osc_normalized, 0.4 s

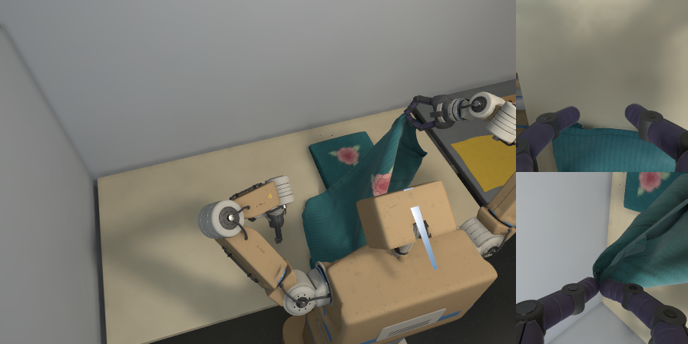R 377 -184 530, 68 34 -65, -70 0 -72, 0, tips 0 -10 144, 0 5 143. L 307 253 181, 0 0 -100, 100 0 0, 40, tips 0 29 146, 0 -28 146. Base. Camera -338 467 1409, 59 -15 -80, -28 -96 -3

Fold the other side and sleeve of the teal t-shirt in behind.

[0.028, 0.053, 0.134, 0.006, -0.135, -0.012, 1.00, 0.000, 0.000, 0.000, 0.000, 0.000, 0.000, 0.000, 0.000, 0.000, 0.000, 0.000, 0.000, 0.37, 0.000, 0.000, 0.000, 0.000, 0.000, 0.000, 0.000, 0.000, 0.000]
